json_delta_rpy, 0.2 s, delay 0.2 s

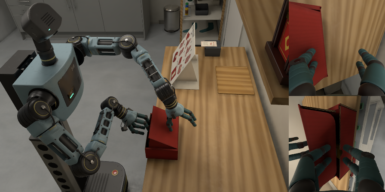R 433 -6 99, 73 -1 -69, -69 1 -73, 29, tips 19 -23 131, 19 23 131, -19 23 131, -19 -22 131. L 617 1 134, 38 -1 -93, 93 -1 38, 104, tips 19 60 131, 19 -60 131, -19 -60 131, -19 60 131. Base. Camera 605 -806 1033, -15 74 -66, 99 13 -8

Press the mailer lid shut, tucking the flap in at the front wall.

{"right": {"position": {"x": -0.3, "y": 0.0, "z": -0.8}, "grip": 0.30}, "left": {"grip": 1.00}}
